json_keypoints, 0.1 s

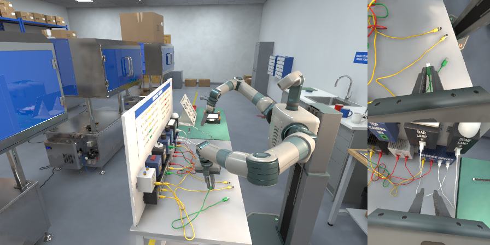R 574 -304 1056, 34 0 -94, 0 -100 0, 30. L 501 259 905, -17 -18 -97, -97 21 13, 15. Base. Camera 542 1183 1623, 11 -93 -35, -99 -12 0
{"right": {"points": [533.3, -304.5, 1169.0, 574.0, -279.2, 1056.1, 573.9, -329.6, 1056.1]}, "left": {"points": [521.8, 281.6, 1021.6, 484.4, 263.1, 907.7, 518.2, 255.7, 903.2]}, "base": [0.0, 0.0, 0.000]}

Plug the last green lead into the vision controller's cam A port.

{"right": {"points": [533.4, -304.3, 1168.8, 574.1, -279.0, 1056.0, 574.1, -329.4, 1055.9]}, "left": {"points": [542.7, 257.7, 1025.5, 535.1, 238.0, 906.9, 555.0, 242.3, 906.7]}, "base": [-0.1, 0.0, 0.000]}
